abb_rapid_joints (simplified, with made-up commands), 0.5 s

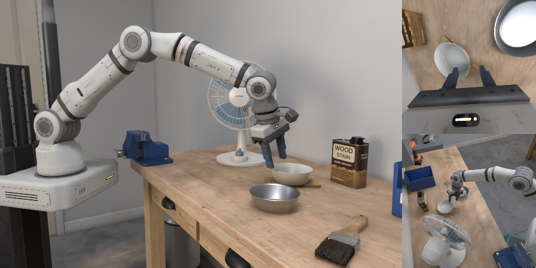R joints 0 47 68 18 55 27, 770 57 90, 19 25 -95, -56 -77 -31, 50. Torso joints 490. Camera 799 -817 295, -28 95 -15, 96 28 -1
MoveAbsJ [-0.1,46.9,68.5,17.7,54.8,27.2], v10, fine, tool0;
g_MoveTo 50.0;
Set_torso [490.5];

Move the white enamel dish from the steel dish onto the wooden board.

MoveAbsJ [1.3,42.1,68.2,16.9,60.2,27.5], v150, fine, tool0;
g_MoveTo 50.1;
